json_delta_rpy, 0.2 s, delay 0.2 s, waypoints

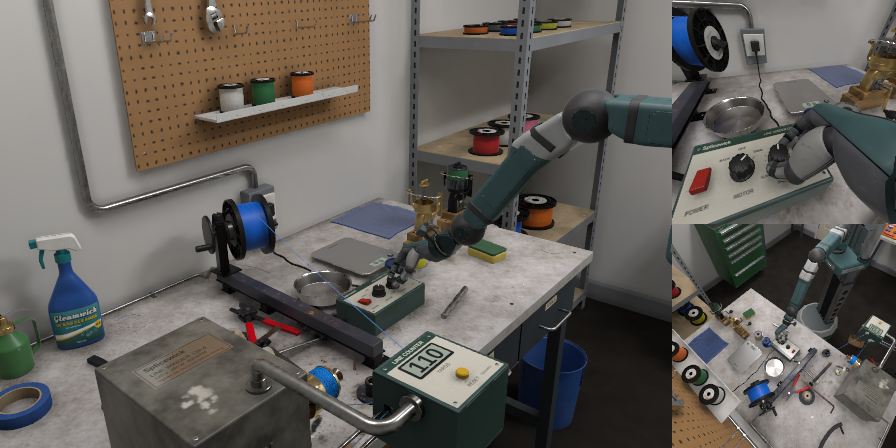R 649 450 877, 2 63 -78, 99 -13 -7, 16, tips 15 25 124, 16 67 125, 6 44 74. Base. Camera -544 971 1546, 88 -28 -37, -31 -95 -3

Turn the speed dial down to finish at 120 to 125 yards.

{"arm": {"position": {"x": 0.3, "y": -0.4, "z": 0.1}, "rotation": {"roll": -0.3, "pitch": -0.2, "yaw": 0.3}, "grip": 0.00, "thumb": {"thumb_x": 5.0, "thumb_y": 42.7, "thumb_z": -18.9}, "index": {"index_x": 7.2, "index_y": -41.0, "index_z": -20.8}, "middle": {"middle_x": 0.0, "middle_y": 0.0, "middle_z": -2.0}}}
